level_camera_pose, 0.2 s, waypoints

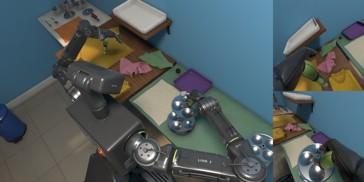R 76 965 667, -47 87 18, 36 0 93, 7, tips 15 30 124, 17 61 125, 6 45 62, -10 42 56, -22 42 51. L -295 864 1039, 0 100 0, -73 0 -69, 96, tips 15 12 123, 21 -106 124, 4 -106 125, -13 -107 122, -28 -104 102. Base. Camera 1182, -14 77 62, 98 18 0
R519741417453587518536500593007t500500500i500500500m500500500r500500500l500500500 L426716510500600500427500431096t500500500i500500500m500500500r500500500l500500500 B500500500

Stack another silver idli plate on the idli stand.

R513741419453586518536501593000t503517495i502485494m500501500r500501500
